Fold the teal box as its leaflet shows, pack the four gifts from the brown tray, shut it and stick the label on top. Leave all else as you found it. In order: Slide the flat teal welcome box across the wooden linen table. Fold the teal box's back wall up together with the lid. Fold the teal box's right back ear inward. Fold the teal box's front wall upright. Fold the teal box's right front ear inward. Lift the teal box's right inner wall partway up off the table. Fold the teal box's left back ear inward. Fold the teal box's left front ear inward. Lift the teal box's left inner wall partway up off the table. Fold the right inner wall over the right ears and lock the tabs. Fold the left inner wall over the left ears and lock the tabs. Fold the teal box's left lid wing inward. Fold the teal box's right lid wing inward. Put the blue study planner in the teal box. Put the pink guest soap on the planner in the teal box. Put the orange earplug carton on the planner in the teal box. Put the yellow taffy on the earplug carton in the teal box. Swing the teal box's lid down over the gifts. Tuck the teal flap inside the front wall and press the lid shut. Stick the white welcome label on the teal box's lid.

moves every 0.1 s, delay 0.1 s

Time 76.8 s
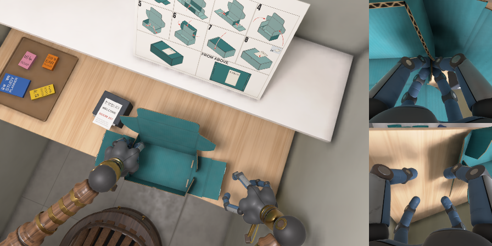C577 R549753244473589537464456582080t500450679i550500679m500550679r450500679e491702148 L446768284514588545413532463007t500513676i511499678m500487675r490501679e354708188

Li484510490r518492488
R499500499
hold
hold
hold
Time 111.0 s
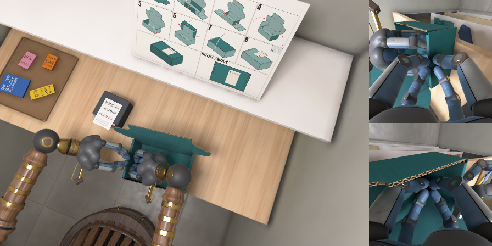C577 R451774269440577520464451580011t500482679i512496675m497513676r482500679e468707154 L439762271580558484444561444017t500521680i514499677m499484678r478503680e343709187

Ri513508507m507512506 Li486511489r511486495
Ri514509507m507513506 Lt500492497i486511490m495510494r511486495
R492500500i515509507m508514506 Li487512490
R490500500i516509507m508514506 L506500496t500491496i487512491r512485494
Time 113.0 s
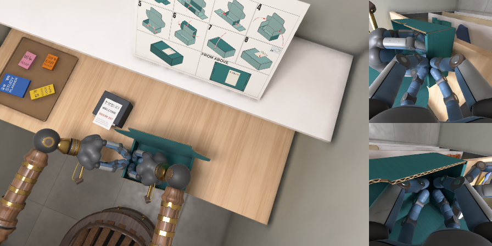C577 R451773269440577520465452580019t500482679i520502680m500521680r482500679e468707154 L439763272578560484443560444011t500512676i517497678m501481679r483497678e344709187

Ri511505503m506512504 Lt500503502i491518495m490509496r508492496
R495500501i508504502m506511503 L503514495500501504500t500504502r506493497
Ri505503501m505510503 Lt500505502i491519495m489510495r504493498
Ri503503501 Lt500505503i491519496m488510495r502494499
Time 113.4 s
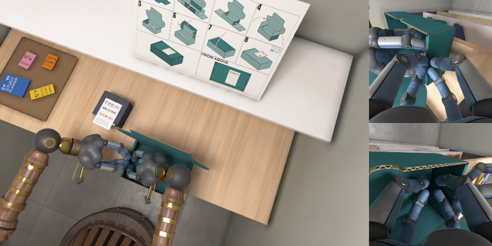C577 R451773268439577520464451580020t500482679i527502682m502522680r482500679e468706154 L439763272575565486439558445014t500513677i518499678m503480679r488493675e344709188

R497500500t500497500i504503501m504512503r497500500 L503514494t500507503i494519496m488508495r498495500
R507499497t500492500i509502500m504518503r492500500 L502507494t500511501i501520496m487502495r491495501
R519498493499500499500t500487500i515502498m503525501r487500500 L500499495t500518501i509520497m487494495r482496502
R524498492498502494500t500487500i510498497m501525499r486500500 L492487499501501504500t500521499i518519497m488486495r473497502
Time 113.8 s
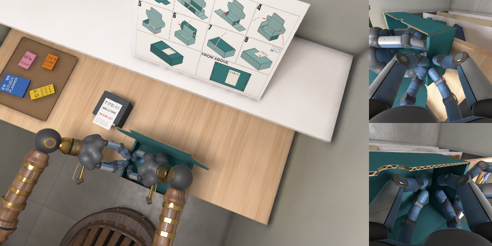C577 R452773268439577520464451580028t500479679i530504682m503526681r479500678e468707154 L439762272574565486439557445020t500520678i517499677m501480679r486493675e344709188

R519499492496503488500t500491500i502496498m497505498 L482475504501500504500t500526499i526516499m490478497r467498502
R514499493494503485500i497496499m496494498 L470472509500498503500i527501501m504475502r472506501
R513499495494503484500m496489498 L461476513499496503500t500512501i521490504m509479505r482509502
R513500496494503484500m498492499 L455481517498493502500i512487504m509487504r493508502
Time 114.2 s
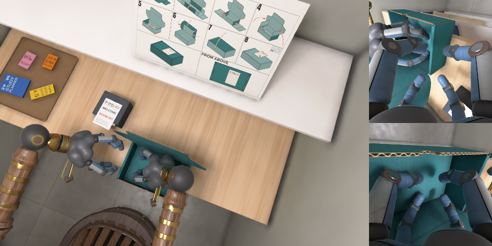C577 R461774265451586517461461583057t500466679i537501679m502543680r466500678e467707152 L432754274571569487437554445069t500549678i542518675m491460675r454492677e343709186

R513501496494503484500 L454485519497492502500t500501501i504489502
R513501496494503484500 L466489524497493501500i501491501m502498501
R513501495494504484500 L483492530498495501500
R514501496494504484500 L500496539e524494534
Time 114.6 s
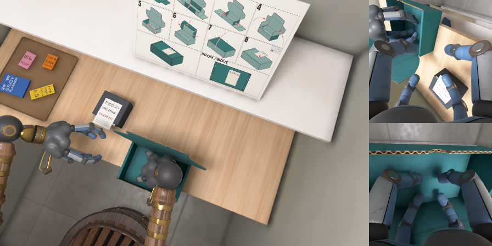C577 R468774263477597511458480589050t500465679i535500679m500535679r465500678e466707153 L414747284571570492443550435086t500553679i553502679m500447679r447500679e341709187

R513502496494503485500 L514498546e533490544
R511505496495502487500e508498507 L525499547
R509509497496502490500 L527499546
R505511497498502494500 L527498537
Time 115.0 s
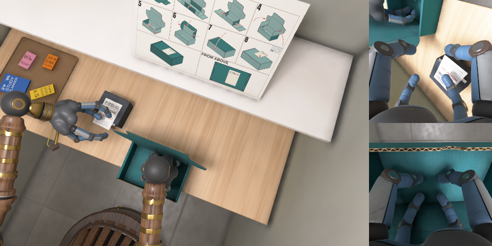C577 R475776262498600503459496591050t500465679i535500679m500535679r465500678e467707155 L420747304571570492443550435086t500553679i553500679m500447679r447500679e353705204

R501511498 L526498527
R500511498 L525499511
L524500496501500500500
L514501481501501498500
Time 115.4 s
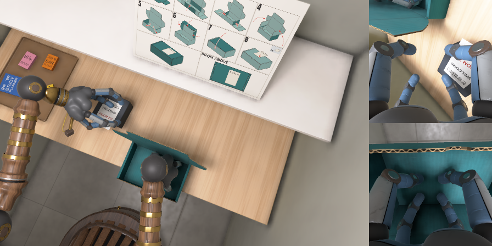C577 R476778261501600502461499592049t500466678i535501678m500535679r465500678e468706156 L431746314570570492443550435086t500553679i553500679m500447679r447500679e362699217

L501502471500503497500
Rt500498502 L497501472500504496500
Rt500500501i498499500m500497499r502500499 L499501478500504496500
Rt500503499i494499498m500492497r507500497 L503502479499506495500i501502500
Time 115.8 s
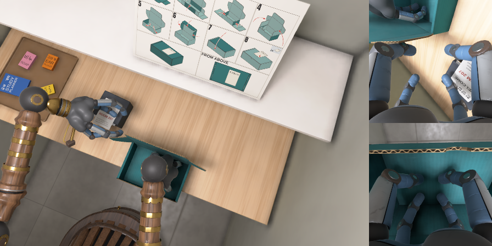C577 R476778261501600502461498592049t500467678i535501678m500535679r465500678e468706156 L433747304573568489442552437086t500553679i552498679m500447679r447500679e359702210

Ri493499498 L508502477499507494500
Ri495499499r505500499 L516503475498508493500i503503500
Ri498499500 L523502474498509492500
L525501480499507494500i505503501
